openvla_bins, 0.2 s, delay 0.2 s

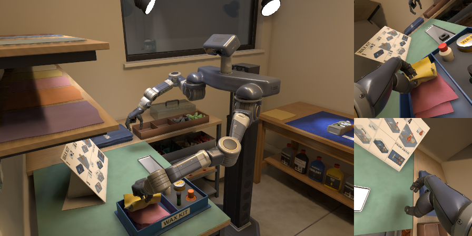R -266 65 1586, 3 94 35, -98 9 -16, 50, tips 15 14 124, 23 79 126, 6 79 125, -9 41 66, -21 39 59. L -130 339 1043, -8 86 50, 56 46 -69, 2, tips 15 -40 123, 23 -57 125, 5 -57 125, -10 -43 56, -22 -42 51. Base. Camera 1576, -3 -94 -35

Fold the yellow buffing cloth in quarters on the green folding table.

128 128 128 128 128 128 133 128 128 128 128 128 128 128 128 128 128 128 128 128 128 128 134 139 122 128 128 128 0 128 128 128 128 128 128 128 128 128 128 128 128 128 128 128 128 128 128
